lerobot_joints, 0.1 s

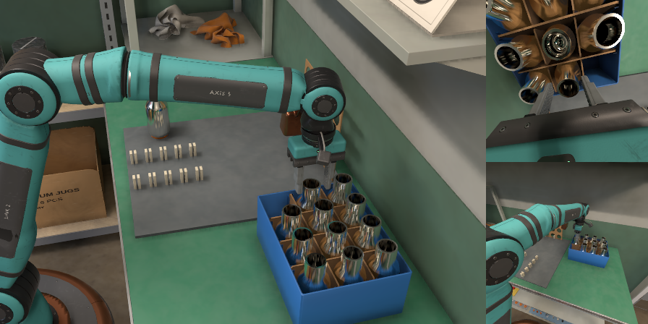R joints 13 14 83 0 83 -104, 779 -169 159, 0 1 -100, -100 -1 0, 54. Base. Camera 389 -1082 937, 20 78 -59, 97 -25 0
{"j1.pos": 13.3, "j2.pos": 13.6, "j3.pos": 83.2, "j4.pos": 0.4, "j5.pos": 83.0, "j6.pos": -103.9, "grip.pos": 49, "forward.pos": 0.0, "left.pos": 0.0, "turn_left.pos": 0.0}

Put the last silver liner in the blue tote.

{"j1.pos": 11.4, "j2.pos": 11.5, "j3.pos": 81.9, "j4.pos": 0.4, "j5.pos": 86.5, "j6.pos": -102.0, "grip.pos": 49, "forward.pos": 0.0, "left.pos": 0.0, "turn_left.pos": 0.0}
